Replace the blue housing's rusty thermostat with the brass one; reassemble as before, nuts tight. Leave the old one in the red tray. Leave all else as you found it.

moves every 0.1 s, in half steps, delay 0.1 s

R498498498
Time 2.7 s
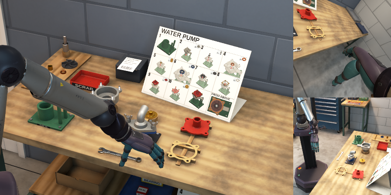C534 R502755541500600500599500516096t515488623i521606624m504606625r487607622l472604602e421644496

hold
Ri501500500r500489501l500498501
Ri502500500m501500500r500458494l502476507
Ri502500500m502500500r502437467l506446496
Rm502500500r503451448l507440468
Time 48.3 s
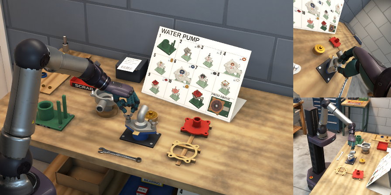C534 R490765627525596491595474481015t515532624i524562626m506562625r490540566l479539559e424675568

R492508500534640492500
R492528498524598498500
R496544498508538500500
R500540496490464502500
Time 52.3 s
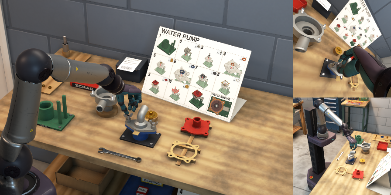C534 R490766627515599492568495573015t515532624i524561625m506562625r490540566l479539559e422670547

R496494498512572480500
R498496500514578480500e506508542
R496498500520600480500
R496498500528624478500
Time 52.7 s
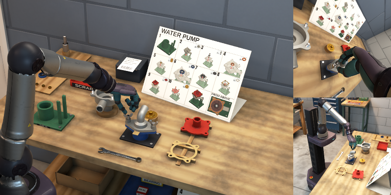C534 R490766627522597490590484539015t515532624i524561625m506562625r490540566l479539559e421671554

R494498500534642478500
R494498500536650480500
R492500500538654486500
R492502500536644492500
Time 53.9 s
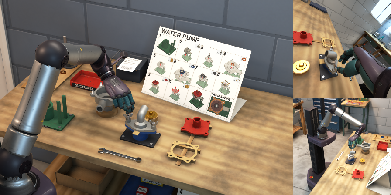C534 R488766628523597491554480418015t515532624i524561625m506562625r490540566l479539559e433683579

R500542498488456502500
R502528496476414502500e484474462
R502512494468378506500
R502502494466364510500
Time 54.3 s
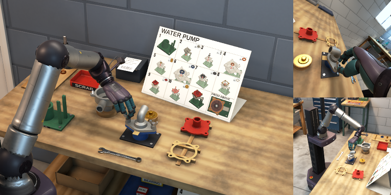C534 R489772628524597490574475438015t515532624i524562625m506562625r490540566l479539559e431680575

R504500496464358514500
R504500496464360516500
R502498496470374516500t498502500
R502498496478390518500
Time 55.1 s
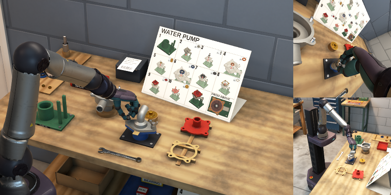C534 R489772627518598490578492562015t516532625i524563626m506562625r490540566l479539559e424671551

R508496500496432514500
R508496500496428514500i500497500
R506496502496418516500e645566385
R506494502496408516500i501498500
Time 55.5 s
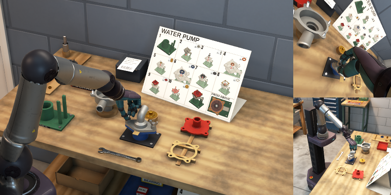C534 R490773628513599492548500588015t514532624i523562626m506562625r490540566l479539559e438675539

R506490502496394516500
R504488502494378512500t500501500
R502490502488366506500
R498494502482358498500t500502500i500499499
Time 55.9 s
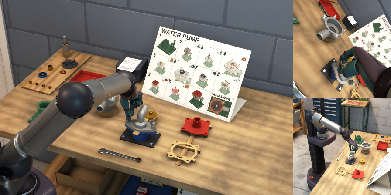C534 R490772629509599495490506599016t515531624i524561626m506562625r490540566l479539559e466697524

R496498502482378496500e586602554
R494500502488420496500t499502500
R496500498496478502500t500501500
R498500496504534510500t500499500i499499500
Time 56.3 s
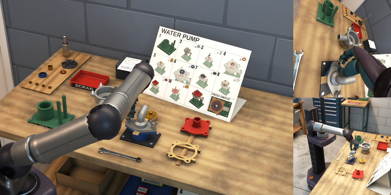C534 R490772629515599494435514575014t514533624i524561625m506562625r490540566l479539559e476710530

R500504492510572518500
R500508490516594522500
R500510490516584518500t501500500
R498506494512556512500
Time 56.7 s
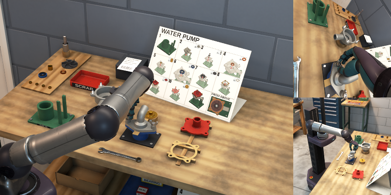C534 R490773628504600496466505594015t514532624i523561625m506562625r490540566l479539559e471704522

hold
hold
Ri500501500
hold
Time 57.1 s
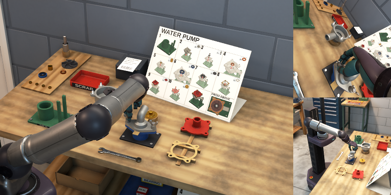C534 R490773628500600500483500599015t515532624i523561625m506562625r490540566l479539559e469702521

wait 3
R496498500
hold
hold
Rt500505500i500495500m500495500
hold
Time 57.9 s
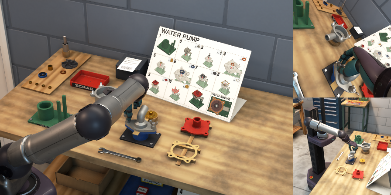C534 R490773628500600500483500598015t515532624i523562625m506562625r490540566l479539559e469702521

Rt500505500i500495500m500495500
Rt500500499i500500499
Rt500505498i500497499m500498499r500500499
Rt501509497i499496498m500497498r500500497l500501498
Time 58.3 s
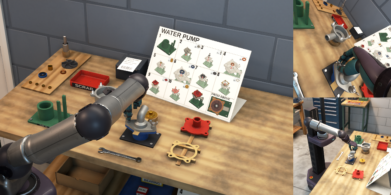C534 R490773628500600500483500598009t515534625i524559625m506557626r490540566l479539559e469702521

R498496498t501506499m500499499l501500497
R498490498i499497499r500500497l501500497
R498482498r500500497l500500498
R498476500m500498499l500501498
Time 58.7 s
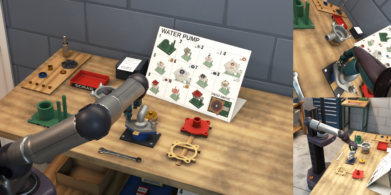C534 R489773628500600499483500598008t515535624i524559625m506558625r491540563l479539556e468701521

R498472500
R498470500r499501498l500501499
R498474498t501506498
Rl500500499
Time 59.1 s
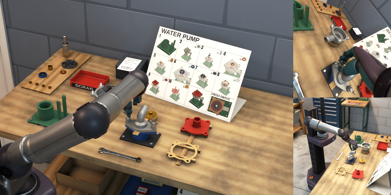C534 R489768628500600500483500598008t515535625i524559625m506557625r490541560l479540554e467700521

Rr500501499
Ri499496499
hold
hold
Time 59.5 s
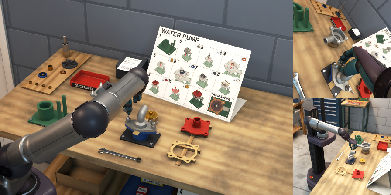C534 R489767628500600500483500599007t515536624i524559626m506557625r490542559l478540554e467699520

R486498498500512500500r500500499e486486496
R470498498500528500500e462460496
R448498498500548500500
R430498496500564498500i500495499m500497499l500501499
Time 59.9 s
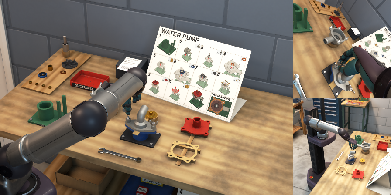C534 R487767628500600499491501600007t515536624i523559626m506557625r490542559l478540553e462694520

R416502496500576498500r500501499
R410508494500580498500t501507498
R422522494502572500500
R438538494502560500500
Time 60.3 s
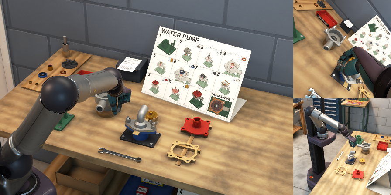C534 R474768628500600499531501595007t515535624i524558626m506557625r490542558l478541553e435675530

R452550494502548500500
R464558496502536500500
R476568498500522500500
R488576498500514500500
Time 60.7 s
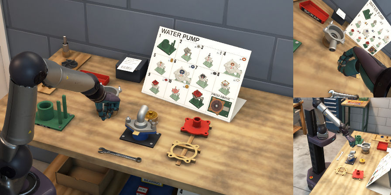C534 R466776627500600500555500583007t515536624i524558626m506557625r490542558l478541552e422670542

R494578498
R496574498
R498558498
R498544496
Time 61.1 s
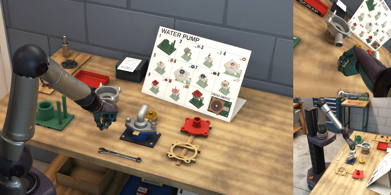C534 R465788628500600500559501581007t515536624i524558626m506557625r490542558l478541552e423671553

R500526496
hold
hold
hold
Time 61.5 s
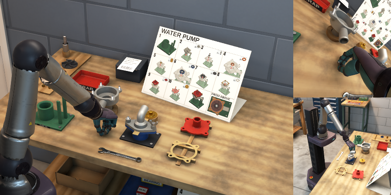C534 R465793628500600500559500581007t515535624i524557626m506557625r490542558l478541552e421672558

R500502496500500500500
hold
hold
hold
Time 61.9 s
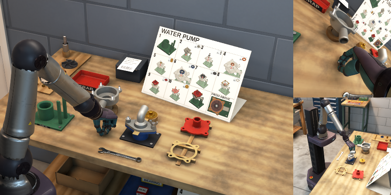C534 R465793627500600500558500581007t515535624i524558626m506557625r490542558l478541552e421672558

Rt501505499i499497499m500498499
Rt500501500i500499500m500499500
Rt500498500i500502500m500502500
Rt500496500i500504500m500504500
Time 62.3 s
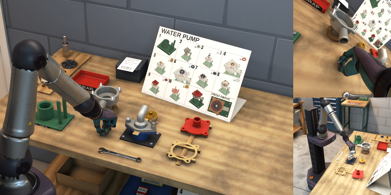C534 R465793627500600500558500581008t515535624i524558626m506558626r490542558l478541552e421671558

hold
hold
R500500498
R500492498t500497500i501503500
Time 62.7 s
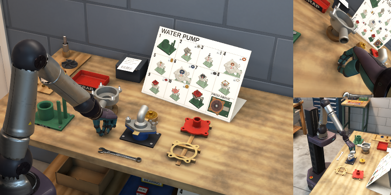C534 R465793627500600500558500581012t515533624i524560625m506561625r490542558l478541552e421672558

R502480498t500496501i501503501e520498462
R502464498t500498500i500503500m500501500
R502452496t500501500i499501500r500500502l500500502
R500442498i499499500r500497504l501497503
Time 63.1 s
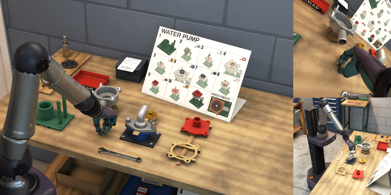C534 R465789627500600500559500581017t515531624i524563625m506562625r490542558l478541553e424671551

R500432498r500497504l501498504
R500416498i500499500r500498504
R502400496r500500502l500500502
R508386496500498500500r500500502l500500502
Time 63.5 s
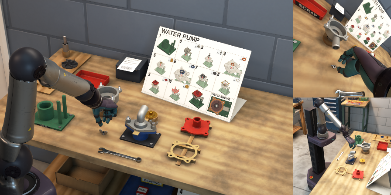C534 R466776627500600500559500581015t515532624i524562626m506562625r490540563l479539557e420670541

R520384494500494502500r500500502e432490470
R550398492502484502500l500500502e476496474
R580418486502476504500r500501502e540508464
R610446481504470504500
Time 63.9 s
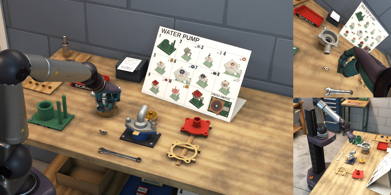C534 R472759626500600500554500584015t515532624i524562626m506562625r490540565l478539559e415669536

R628470475504466504500
R634488473504464504500
R636498473502464504500
R636504475502466504500
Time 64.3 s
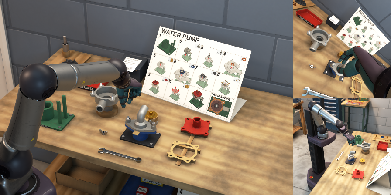C534 R492755623497600502536500593015t515532624i524562626m506562625r490540566l478539560e439677526

R632510475502466504500
R612528477502472502500
R586544482502478502500
R550554490
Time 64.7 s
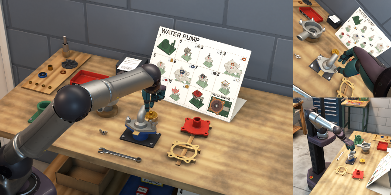C534 R512759619495600502520499598015t515532624i524562626m506562625r490540566l478539560e458690522

R522550494
R506534498
hold
hold
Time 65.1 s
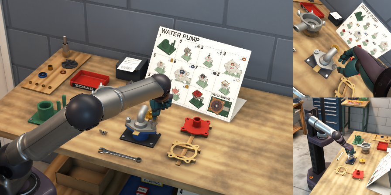C534 R515765618494600502518499598015t515532624i524562626m506562625r490540566l478539560e463694522

hold
R498500500500498500500
hold
hold
R498500498
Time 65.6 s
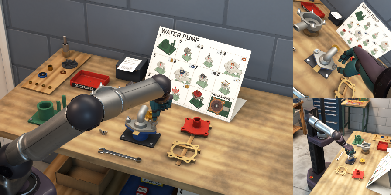C534 R515766619494600502517499599015t515532624i524562626m506562625r490540566l478539560e463695522

R498512498
R498526498
R498536500
R498536500502494500500
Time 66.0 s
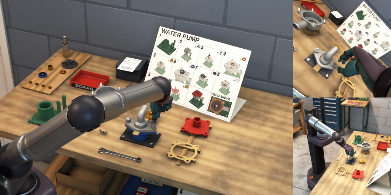C534 R515769619494600502517499599015t515532624i524562626m506562625r490540566l478539560e464696522

R498528500506466506500
R500516500514430512500
R502506500520402516500
R504502500526390518500
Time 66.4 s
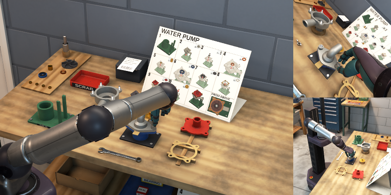C534 R515772619488599505488494599015t515532624i524562626m506562625r490540566l478539560e474709521

R502502500530386516500e584644578
R500502500530392514500
R498502500524422510500
R496500500512460506500
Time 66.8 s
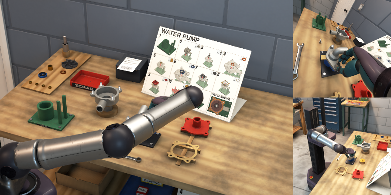C534 R515773619476597510437477574016t516531624i524563626m506562625r490540566l478539560e486729534

R496488498498506500500i500499499
R496476498488542494500t498501500i500498499
R496466498480564492500
R496464496478574492500
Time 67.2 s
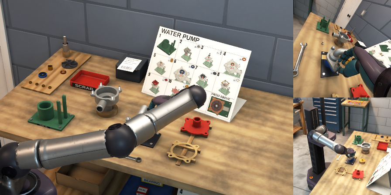C534 R515770619479597509446480582015t515532624i524561625m506562625r490540566l478539560e484724530

R494474498480576490500i500500501
R494482498482578488500t501500500
R494488498484578486500e430402462
R496490496484582488500
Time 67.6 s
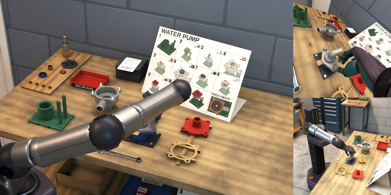C534 R515767619488599505485493599015t515532624i524561626m506562625r490540566l478539560e474708521

R496494496484602490500
R494498496484624494500
R494498494488634500500
R496498494492634504500
